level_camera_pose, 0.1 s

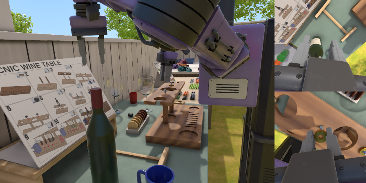R 119 146 814, -13 99 -4, -34 0 94, 26. L -135 27 556, -4 98 21, 99 0 17, 42. Base. Camera 1153, -1 24 97, 100 5 0
R530537453487599496466500594026 L466507389496598521599500517042 B500500500

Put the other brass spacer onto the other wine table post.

R529543454488599496466500594000
